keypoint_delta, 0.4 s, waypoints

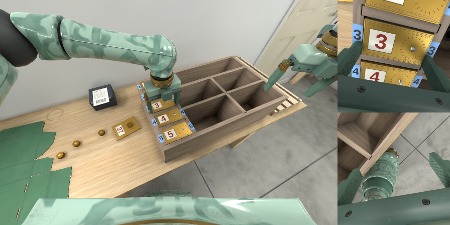R 372 263 276, -1 100 0, 98 1 -21, 110. L -20 370 297, 0 100 1, 92 -1 40, 98. Base. Head 0 54. Camera 547, 0 81 58, 100 0 0

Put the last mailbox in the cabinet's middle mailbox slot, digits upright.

R500500500 L504499492495500499503500501 B500500500
